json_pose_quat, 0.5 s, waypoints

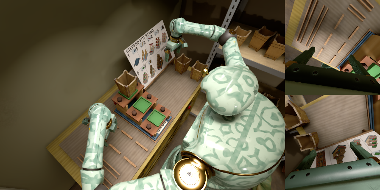R 490 -372 1056, 0 1 -100, 15 99 1, 110. L 466 261 1004, 0 0 -100, 34 -94 0, 110. Base. Camera 148 371 1739, 37 -44 -82, -79 -61 -3
{"right": {"position": [0.490, -0.372, 1.056], "rotation": [0.002, 0.074, 0.997, 0.004], "gripper": 0.110}, "left": {"position": [0.466, 0.261, 1.004], "rotation": [0.000, 0.985, 0.172, -0.002], "gripper": 0.110}, "base": [0.000, 0.000, 0.000]}

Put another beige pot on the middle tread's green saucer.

{"right": {"position": [0.460, -0.509, 0.987], "rotation": [0.001, 0.100, 0.995, 0.000]}}
